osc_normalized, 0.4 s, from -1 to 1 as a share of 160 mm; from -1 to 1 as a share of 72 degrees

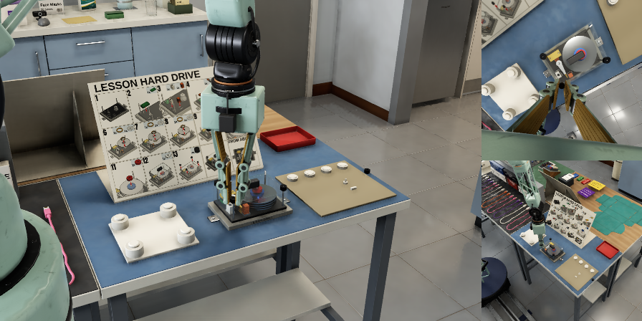R 668 151 81, -1 -1 -100, 46 -89 0, 14. Base. Camera -110 -517 665, 69 57 -44, 64 -77 0

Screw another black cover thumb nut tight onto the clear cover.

[0.000, 0.000, 0.000, 0.000, 0.001, -0.006, 0.67, 0.000, 0.000, 0.000]
